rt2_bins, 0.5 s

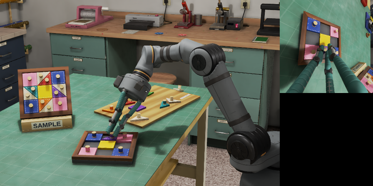R 582 183 50, 24 65 -72, 24 68 69, 16. Camera 7 1317 641, 36 -87 -34, -93 -38 -2

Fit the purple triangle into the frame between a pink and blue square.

0 127 128 124 128 128 128 254
